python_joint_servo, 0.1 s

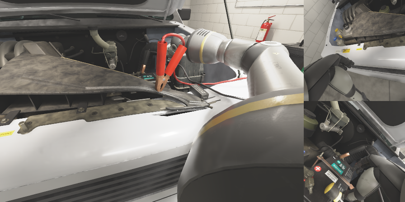R joints 78 95 -38 72 72 -40 30, 654 -746 913, 21 -17 -96, 74 -61 27, 54, tips 13 7 105, 18 72 106, 3 73 105, -10 73 102, -23 73 92. L joints 169 8 -63 102 -73 115 -79, 491 -74 1169, -17 0 -99, -99 0 17, 81, tips 13 10 103, 18 -89 104, 3 -89 105, -11 -90 102, -24 -88 86. Torso joints 71. Camera 335 -78 1167, 41 -73 -54, -87 -49 0
right.servo_j([1.365, 1.665, -0.663, 1.260, 1.260, -0.697, 0.515])
right.gripper.move(0.054)
right.move_thumb(0.013, 0.007, 0.105)
right.move_index(0.018, 0.072, 0.106)
right.move_middle(0.003, 0.073, 0.105)
right.move_ring(-0.010, 0.073, 0.102)
right.move_little(-0.023, 0.073, 0.092)
left.servo_j([2.957, 0.134, -1.093, 1.786, -1.282, 2.015, -1.387])
left.gripper.move(0.081)
left.move_thumb(0.013, 0.010, 0.103)
left.move_index(0.018, -0.089, 0.104)
left.move_middle(0.003, -0.089, 0.105)
left.move_ring(-0.011, -0.090, 0.102)
left.move_little(-0.024, -0.088, 0.086)
torso.move(0.071)

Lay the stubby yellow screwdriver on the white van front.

right.servo_j([1.365, 1.666, -0.664, 1.262, 1.260, -0.696, 0.517])
right.move_index(0.018, 0.073, 0.106)
right.move_middle(0.003, 0.074, 0.105)
right.move_little(-0.023, 0.075, 0.092)
